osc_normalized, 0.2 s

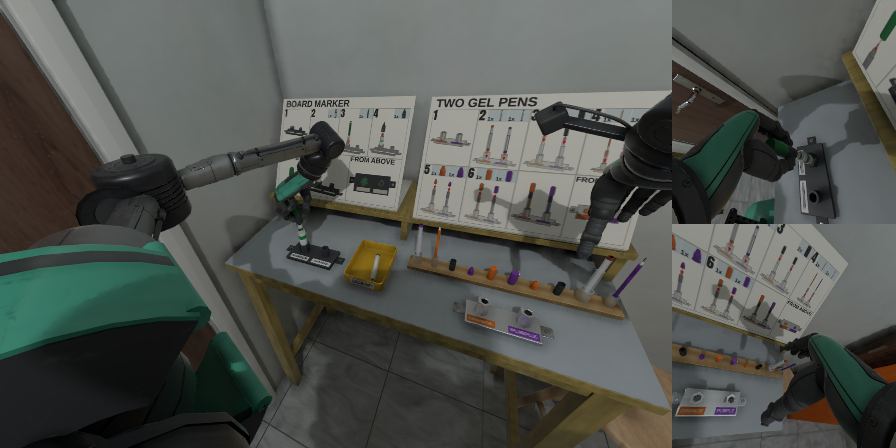R 596 33 227, 0 0 -100, 100 0 0, 96, tips 15 -12 123, 21 106 124, 4 106 125, -13 107 122, -28 104 102. L 421 561 132, 1 0 -100, 66 -75 0, 12, tips 15 -32 124, 23 -59 125, 6 -59 126, -10 -43 56, -22 -42 51. Base. Camera 128 65 494, 53 62 -58, 71 -70 -10

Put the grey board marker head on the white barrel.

[0.000, 0.000, 0.000, 0.000, 0.000, 0.000, -1.00, 0.000, 0.000, 0.000, 0.000, 0.000, 0.000, 0.000, 0.000, 0.000, 0.000, 0.000, 0.000, 0.000, 0.000, 0.000, 0.000, 0.006, -0.024, 0.000, 0.000, 0.000, 0.99, 0.000, 0.000, 0.000, 0.000, 0.000, 0.000, 0.000, 0.000, 0.000, 0.000, 0.000, 0.000, 0.000, 0.000, 0.000, 0.000, 0.000, 0.000]
